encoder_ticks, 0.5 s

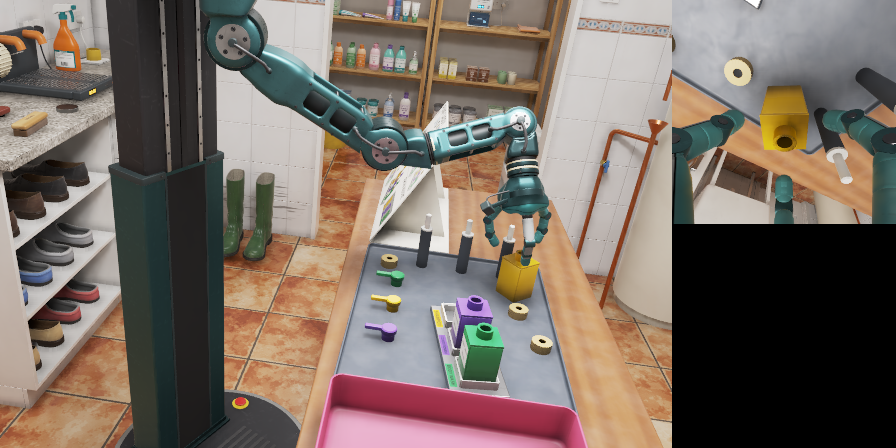R joints -36 52 57 -35 -99 -94, 584 302 127, 8 17 -98, -57 82 9, 83, tips 0 -50 153, 43 25 153, -43 25 153. Torso joints 708. Base. Camera 885 -862 692, -49 76 -44, 82 57 7
1640,2636,2700,1645,923,978,83,0,-50,153,43,25,153,-43,25,153,708,0,0,2048

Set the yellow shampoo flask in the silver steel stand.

1636,2636,2584,1653,1026,1043,86,0,-51,153,44,25,153,-44,25,153,709,0,0,2048
